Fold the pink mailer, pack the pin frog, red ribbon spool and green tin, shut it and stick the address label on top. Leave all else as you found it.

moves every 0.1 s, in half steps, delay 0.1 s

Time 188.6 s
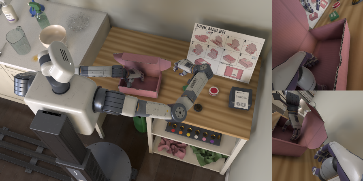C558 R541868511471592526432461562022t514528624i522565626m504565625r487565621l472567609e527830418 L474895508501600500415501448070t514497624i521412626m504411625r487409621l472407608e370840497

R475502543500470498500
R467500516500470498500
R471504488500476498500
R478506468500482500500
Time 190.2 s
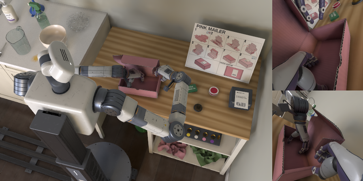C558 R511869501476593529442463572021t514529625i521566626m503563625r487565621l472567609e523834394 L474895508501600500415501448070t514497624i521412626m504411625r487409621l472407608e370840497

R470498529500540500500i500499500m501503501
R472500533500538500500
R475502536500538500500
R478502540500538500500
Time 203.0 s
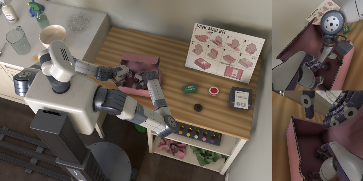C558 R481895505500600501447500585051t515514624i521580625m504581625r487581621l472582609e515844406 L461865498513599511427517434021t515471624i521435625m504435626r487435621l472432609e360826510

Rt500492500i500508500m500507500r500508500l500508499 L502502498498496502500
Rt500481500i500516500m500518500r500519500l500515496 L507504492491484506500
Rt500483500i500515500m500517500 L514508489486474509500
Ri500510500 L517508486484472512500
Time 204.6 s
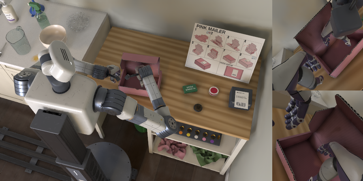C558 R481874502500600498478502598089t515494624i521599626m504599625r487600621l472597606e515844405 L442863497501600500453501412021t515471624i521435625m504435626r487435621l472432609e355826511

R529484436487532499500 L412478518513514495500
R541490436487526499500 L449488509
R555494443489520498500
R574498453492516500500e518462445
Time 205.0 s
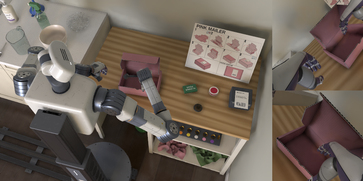C558 R487869490500600490501510600089t515494624i521599626m504599625r487600621l472597606e517841396 L425858500506599509446511417021t515471624i521435625m504435626r487435621l472432609e334821513

R586498462494510501500
R593500469498506500500 L500500500500500500500
R598500472 L498500500
R601500473500504498500
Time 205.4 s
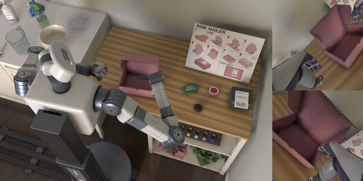C558 R505869481498599487510514599089t515494624i521599626m504599625r487600621l472597606e522831384 L425858500506599509446510417021t515471624i521435625m504435626r487435621l472432609e334821513

R602502471502506498500
R600506470504510499500
R601506467504514499500
R598508464505516497500
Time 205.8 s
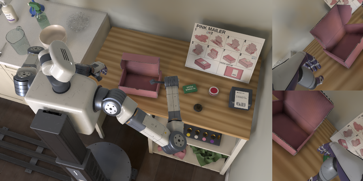C558 R527869475498599488515512598089t515494624i521599626m504599625r487600621l472597606e522825375 L425858500506599509446510417021t515471624i521435625m504435626r487435621l472432609e334821513

R598510462507520496500
R598510462509522496500
R596512462509522496500
R592516463507520496500
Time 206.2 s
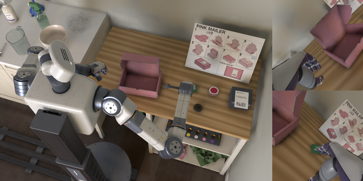C558 R545871468498600493527507596089t515494624i521599626m504599625r487600621l472597606e518826369 L425858500506599509446510417021t515471624i521435625m504435626r487435621l472432609e334821513

R579522468507518496500
R557532479505512497500
R534546486503508497500
R515556495
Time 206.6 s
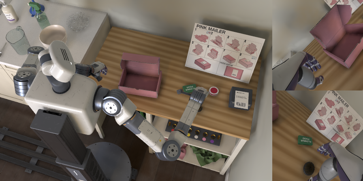C558 R565876461499600500541501591089t515494624i521599626m504599625r487600621l472597606e515829368 L425858500506599509446510417021t515471624i521435625m504435626r487435621l472432609e334821513

R504556499
R500534500
R498510500500500500500
hold
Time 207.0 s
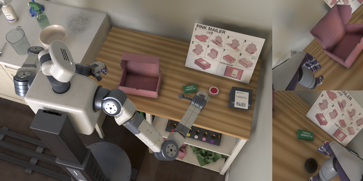C558 R567886460500600500542500591089t515494624i521599626m504599625r487600621l472597606e513832369 L425858500506599509446510417021t515471624i521435625m504435626r487435621l472432609e334821513

hold
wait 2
R500498498
R500496498 L498500498
hold
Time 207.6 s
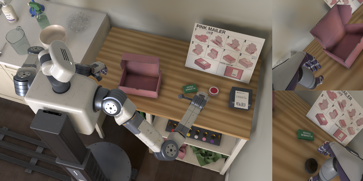C558 R567886460500600500542500591089t515494624i521599626m504599625r487600621l472597606e513832369 L425858500506599509446510417021t515471624i521435625m504435626r487435621l472432609e334821513

hold
hold
R500514500t500508500i500494500m500493500r500492500l500484504
R500528500t500512500i500489500m500488500r500488500l500478504
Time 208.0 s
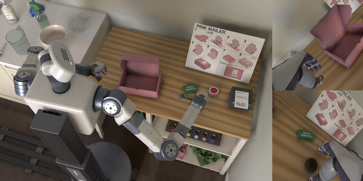C558 R567886460500600500542500591089t515495624i521599626m504599625r487599621l472597606e513832369 L425858500506599509446510417021t515471624i521435625m504435626r487435621l472432609e334821513

R500534500t500512500i500490500m500488500r500488500l500481502
R500530502t500511500i500490500m500488500r500488500l500490500
R500520500t500511500i500490500m500488500r500488500
Rt500510500i500490500m500488500r500488500
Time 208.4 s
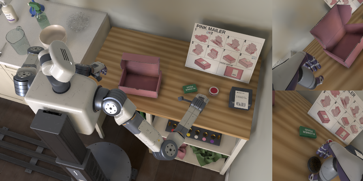C558 R567892460500600500542500591062t515508625i521587626m504585626r487585621l472574609e512834371 L425858500506599509446510417021t515471624i521435625m504435626r487435621l472432609e334821513

Rt500510500i500489500m500489500r500490500
Rt500499500i500499500m500499500r500496500l501502500
Rt500504499i500499499m500500499
Rt501513498i500497499m500498498
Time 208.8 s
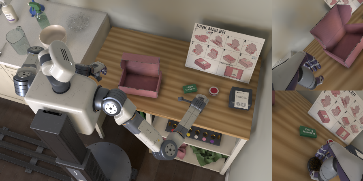C558 R567893460500600500542500591044t515516625i521576626m504575626r487572622l473574609e512834371 L425858500506599509446510417021t515471624i521435625m504435626r487435621l472432609e334821513

Rt501520496i500491498m500495498
Rt501516497
Rt501518496i500489498m500488498r500496500l500496500
R500494500
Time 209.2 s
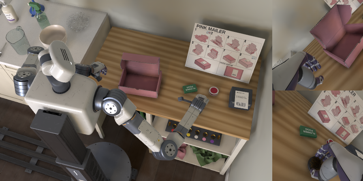C558 R567893460500600500542500591039t516521624i521574625m504577625r487573622l473575609e512834371 L425858500506599509446510417021t515471624i521435625m504435626r487435621l472432609e334821513

R500474500t500518496r500496500l500496500
R500450500
R496430501t501515496i499493499
R487416505498498500500t499488503i500505502m500504501r500502500l500502500
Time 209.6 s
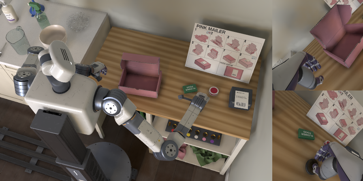C558 R567885460500600500542500591012t516538620i521564623m504565623r487568622l473570609e513833370 L425858500506599509446510417021t515471624i521435625m504435626r487435621l472432609e334821513

R462432515496490501500t499485504m500505502
R464468514
R485494507
Ri500501500
